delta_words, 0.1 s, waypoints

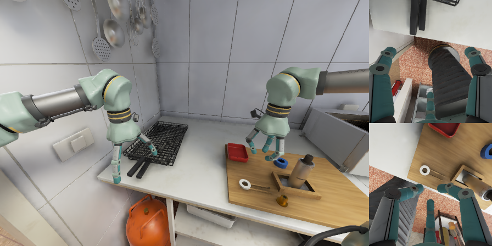R 285 293 357, 0 100 1, 95 0 -32, 35, tips 0 -25 146, 21 12 146, -22 13 146. L -185 297 326, 0 100 0, 90 0 43, 142, tips 0 82 147, 71 -41 147, -71 -41 147. Base. Camera 499, 0 44 90, 100 0 0

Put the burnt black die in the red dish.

R right 60 up 20 cw 1 open 1t500499501i502500501m500500501 L right 1 tipaway 0 B500500501
